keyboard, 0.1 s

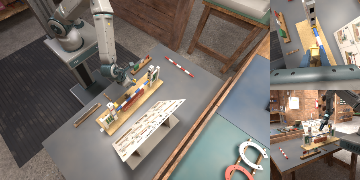R -40 727 469, 44 86 25, 51 -1 -86, 25. Base. Camera 1686, -3 87 49, 100 3 0

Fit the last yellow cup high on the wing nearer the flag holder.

> d15 r5 w6 q3 x25
